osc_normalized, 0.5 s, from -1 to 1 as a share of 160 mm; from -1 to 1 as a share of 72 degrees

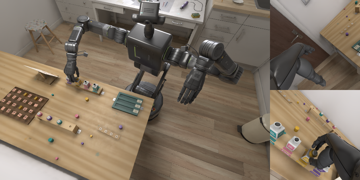R 462 -361 99, 3 3 -100, 95 31 4, 32, tips 15 23 124, 24 70 125, 6 70 125, -10 40 66, -21 39 59. L 348 351 336, 0 0 -100, -100 0 0, 96, tips 15 12 123, 21 -106 124, 4 -106 125, -13 -107 122, -28 -104 102. Base. Camera 793 308 901, -48 -25 -84, -50 87 2

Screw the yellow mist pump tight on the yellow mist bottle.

[0.001, -0.003, -0.005, -0.027, 0.005, 0.663, 0.34, 0.000, 0.000, 0.000, 0.000, 0.000, 0.000, 0.000, 0.000, 0.000, 0.000, 0.000, 0.000, 0.000, 0.000, 0.000, 0.000, 0.000, 0.000, 0.000, 0.000, 0.000, -1.00, 0.000, 0.000, 0.000, 0.000, 0.000, 0.000, 0.000, 0.000, 0.000, 0.000, 0.000, 0.000, 0.000, 0.000, 0.000, 0.000, 0.000, 0.000]
